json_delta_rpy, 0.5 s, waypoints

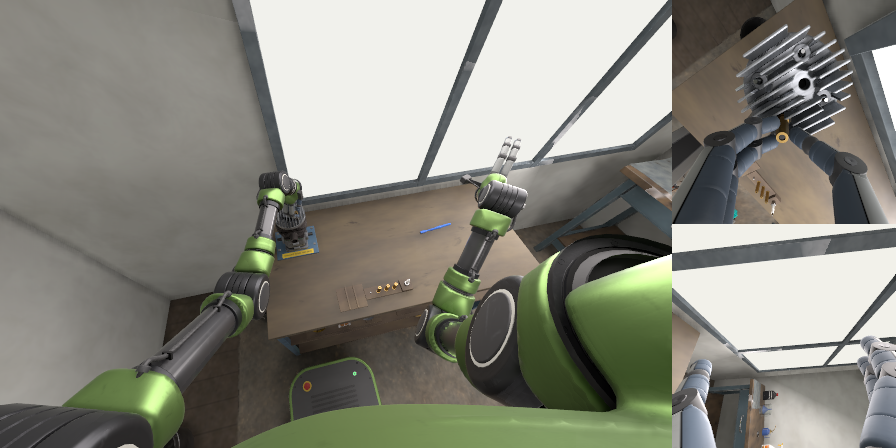R 547 -615 535, 77 -64 0, 0 0 100, 126, tips 0 -87 139, 12 86 140, -12 85 140. L 709 13 275, 0 0 -100, 81 -59 -1, 10, tips 0 14 145, 12 -13 146, -12 -12 147. Base. Camera 105 -18 1029, 56 -12 -82, -22 -98 0

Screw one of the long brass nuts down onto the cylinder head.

{"right": {"position": {"x": 0.1, "y": 0.0, "z": 0.0}, "thumb": {"thumb_x": 0.0, "thumb_y": 0.1, "thumb_z": 0.0}, "index": {"index_x": 0.0, "index_y": 1.0, "index_z": -0.8}, "middle": {"middle_x": 0.0, "middle_y": 0.2, "middle_z": -0.6}}, "left": {"position": {"x": -2.5, "y": -0.5, "z": 0.2}, "rotation": {"roll": 2.3, "pitch": -2.7, "yaw": -53.8}, "grip": 0.04, "thumb": {"thumb_x": 0.0, "thumb_y": 0.6, "thumb_z": 0.1}, "index": {"index_x": 0.0, "index_y": 8.3, "index_z": 0.1}, "middle": {"middle_x": 0.0, "middle_y": 2.5, "middle_z": 0.2}}, "base": {"forward": 0.0, "left": 0.1, "turn_left": 0.0}}
